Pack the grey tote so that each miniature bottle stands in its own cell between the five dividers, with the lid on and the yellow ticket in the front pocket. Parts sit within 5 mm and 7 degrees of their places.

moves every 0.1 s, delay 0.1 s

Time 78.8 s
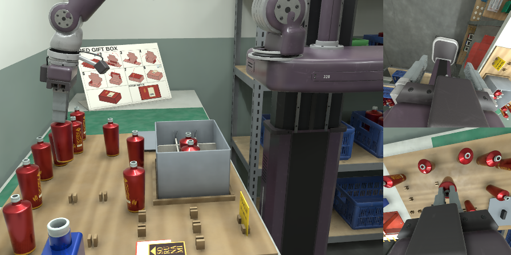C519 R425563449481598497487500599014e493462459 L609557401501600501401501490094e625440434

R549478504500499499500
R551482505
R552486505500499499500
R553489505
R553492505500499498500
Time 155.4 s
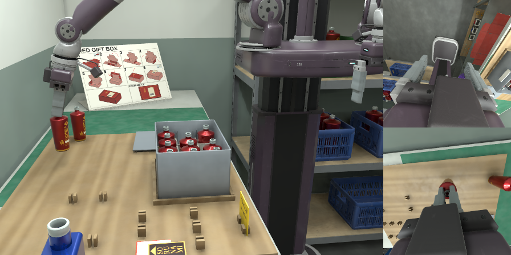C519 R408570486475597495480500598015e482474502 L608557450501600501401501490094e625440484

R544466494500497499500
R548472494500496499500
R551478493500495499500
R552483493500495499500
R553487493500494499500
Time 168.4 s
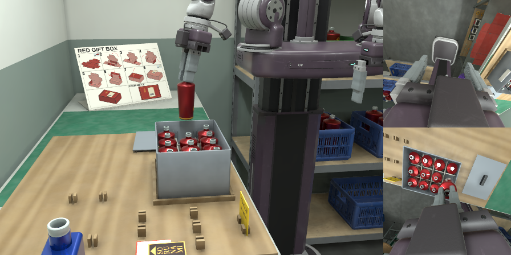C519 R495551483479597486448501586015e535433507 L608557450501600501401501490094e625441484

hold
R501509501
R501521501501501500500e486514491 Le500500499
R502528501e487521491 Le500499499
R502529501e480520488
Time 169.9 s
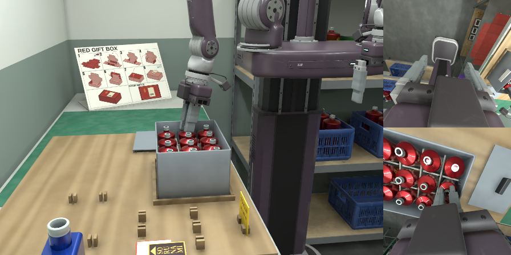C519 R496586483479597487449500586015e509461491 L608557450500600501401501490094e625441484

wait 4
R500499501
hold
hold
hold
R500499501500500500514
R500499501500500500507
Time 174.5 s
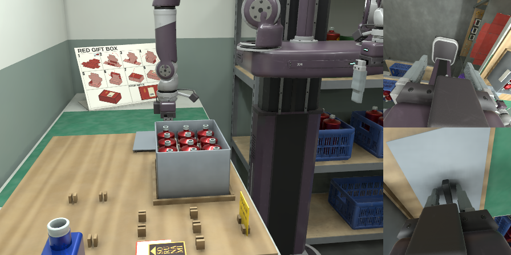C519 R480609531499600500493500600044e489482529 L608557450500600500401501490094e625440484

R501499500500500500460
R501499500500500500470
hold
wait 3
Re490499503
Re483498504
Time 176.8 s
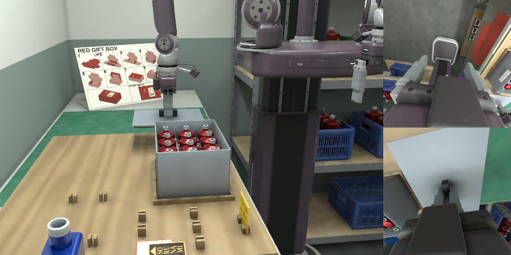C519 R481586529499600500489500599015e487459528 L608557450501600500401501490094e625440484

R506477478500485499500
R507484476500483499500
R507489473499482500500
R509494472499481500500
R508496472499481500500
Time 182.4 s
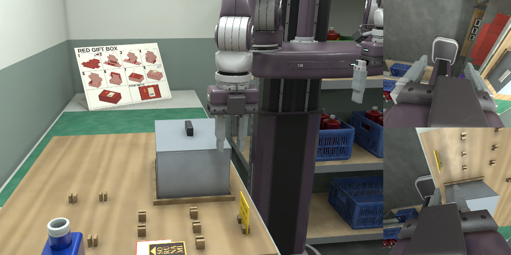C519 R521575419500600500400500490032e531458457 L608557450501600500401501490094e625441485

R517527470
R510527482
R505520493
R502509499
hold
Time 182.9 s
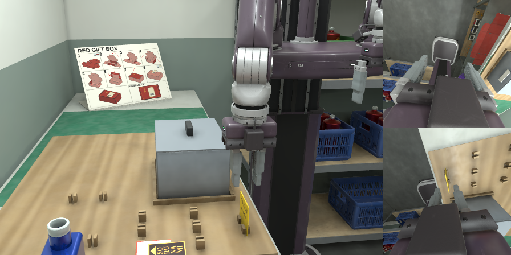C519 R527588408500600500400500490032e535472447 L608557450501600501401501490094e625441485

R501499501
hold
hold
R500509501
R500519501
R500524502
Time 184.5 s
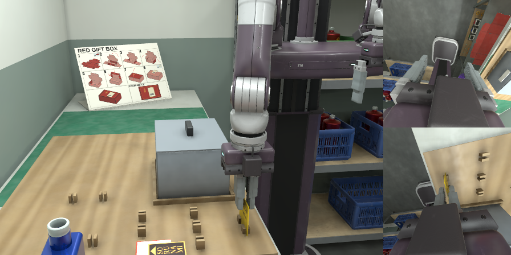C519 R527600408500600499400500490001e534482443 L608557450500600501401501490094e625441485

hold
hold
R501496502
R501485502
R500472502
R500458505
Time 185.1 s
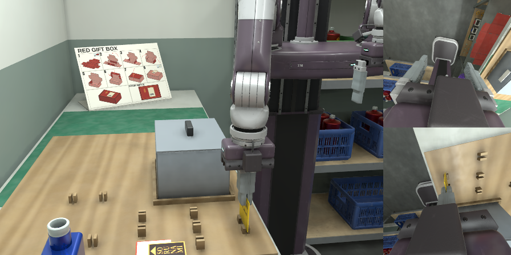C519 R527596408500600499400500490001e534480443 L608557450501600501401501490094e625441485

R500449508
R500446513
R499447519
R497455530
R496465541
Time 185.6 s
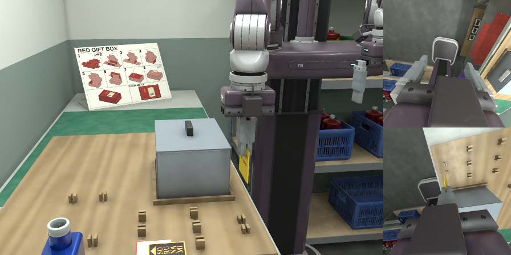C519 R526571414500600498400500490001e535459454 L608557450500600501401501490094e625441485

R496480550
R496492555
R496499558
R495500558
R495499558
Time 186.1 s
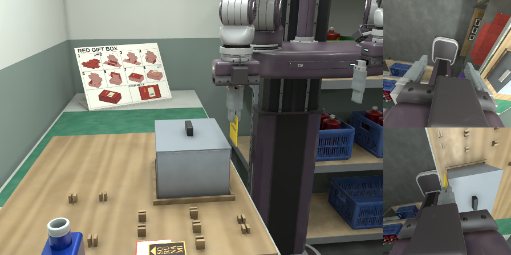C519 R523564441500600498400500490001e534445470 L608557450500600501401501490094e625441485

R496499556
R497499547
R497500537
R499500521
hold
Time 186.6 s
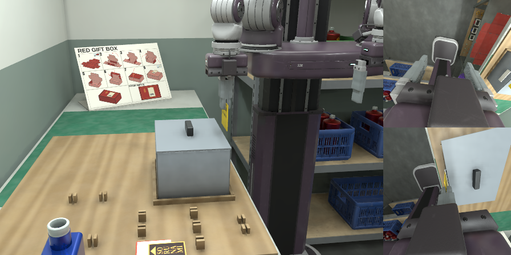C519 R520564465500600498400500490001e530440482 L608557450500600501401501490094e625441484

R501499502
hold
hold
hold
hold
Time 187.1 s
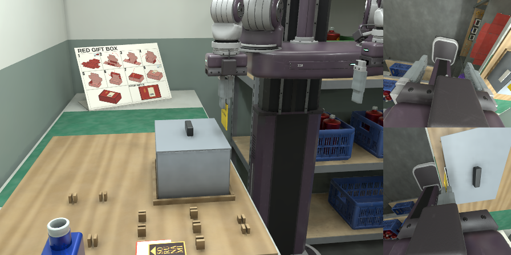C519 R520564465500600499400500490001e530440482 L608557450500600501401501490094e625441485

hold
R501500502
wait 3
R500503502
R500508502
R500512502e496510494 Le500500499
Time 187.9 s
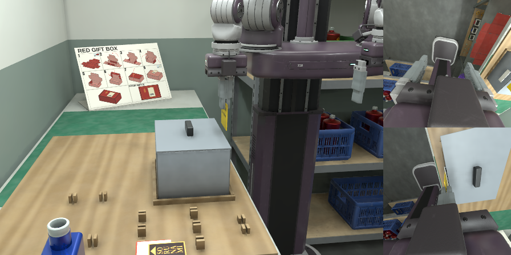C519 R520565465500600499400500490001e530440482 L608557450500600501401501490094e625441485

R500513501
R500512501
R500511501
R500511501
R500510501
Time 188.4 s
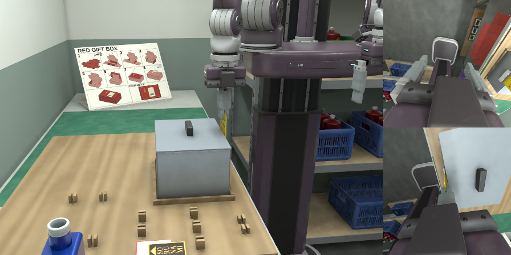C519 R520572465500600499400500490001e527446477 L608557450500600501401501490094e625441484

R501510501e499510498 Le500500499
R503509502e501510501 Le500500499
R503507502e502509501 Le500500499
R502506501e500507500
hold
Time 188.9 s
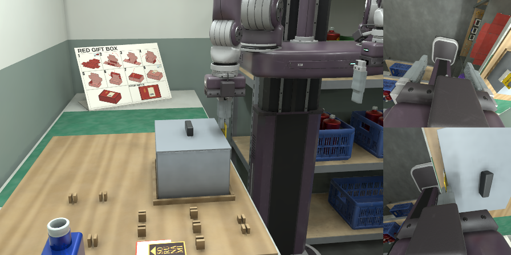C519 R520578465500600499400500490001e526452475 L608557450500600501401501490094e625441484

hold
hold
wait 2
R501499501499500500521
hold
R501499501500500500500
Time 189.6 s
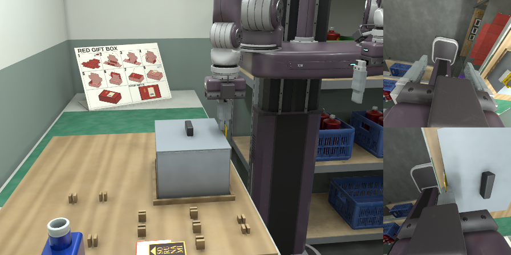C519 R520578465499600499400499490018e526452476 L608557450501600501401501490094e625441485

R501499501
R501491501e500492500 Le500500499
R501477501e502479505 Le500500498
R500463501500500500538e511469519
R500454501e520464534
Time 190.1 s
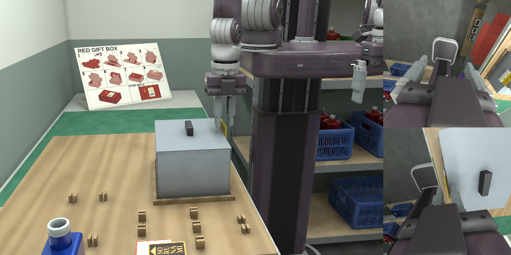C519 R520572465500600499400500490022e528444479 L608557450501600501401501490094e624441484

R501451502e523467539 Le499499500
R501454502e524474539
R501466501e518485531
R500484501
hold
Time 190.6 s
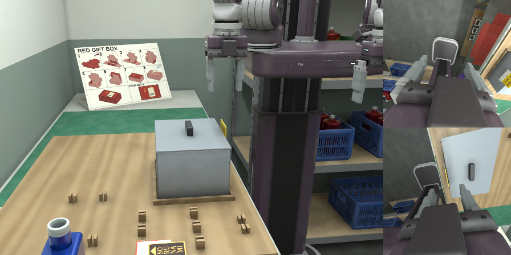C519 R520551466499600498401499490060e538433496 L608557450500600500401500490094e625441484

R500499500
hold
hold
hold
hold
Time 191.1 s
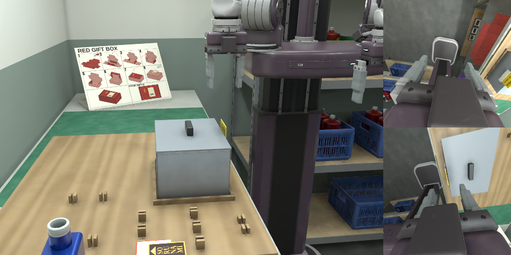C519 R520551465500600499400500490060e538433496 L608557450500600501401501490094e625441484

hold
hold
hold
hold
hold
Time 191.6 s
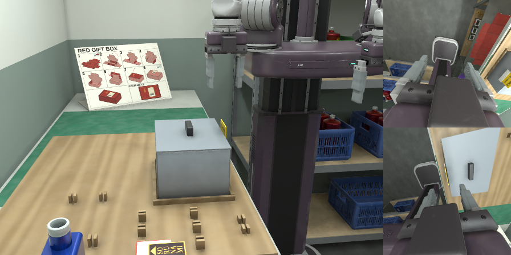C519 R520551465500600499400500490060e538433496 L608557450500600501401501490094e625441484

done
